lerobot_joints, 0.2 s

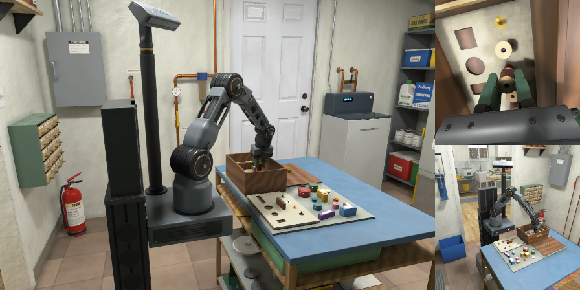R joints -33 31 104 20 39 107, 445 294 93, 0 26 -97, 100 0 0, 25. Torso joints 470. Base. Camera -107 -965 561, 25 93 -26, 96 -26 -1
{"j1.pos": -32.5, "j2.pos": 30.7, "j3.pos": 103.7, "j4.pos": 20.3, "j5.pos": 39.2, "j6.pos": 107.1, "grip.pos": 26, "t1.pos": 469.7, "forward.pos": 0.0, "left.pos": 0.0, "turn_left.pos": 0.0}

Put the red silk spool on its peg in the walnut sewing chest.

{"j1.pos": -32.4, "j2.pos": 31.1, "j3.pos": 104.0, "j4.pos": 21.4, "j5.pos": 38.4, "j6.pos": 106.0, "grip.pos": 1, "t1.pos": 469.8, "forward.pos": 0.1, "left.pos": 0.0, "turn_left.pos": 0.0}
